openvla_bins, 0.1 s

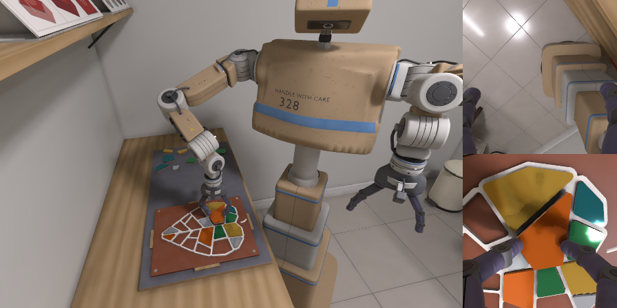R -58 219 939, 3 83 55, 100 0 -5, 40, tips 0 -27 146, 0 30 147. L 370 151 606, 3 84 55, -87 -25 42, 126, tips 0 75 146, 0 -74 147. Base. Camera 753, -3 -84 -55

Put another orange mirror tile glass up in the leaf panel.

129 129 128 128 128 128 51 128 128 128 128 128 128 128 128 128 128 128 128 255 128 128 128 128 128 128 128 128 128
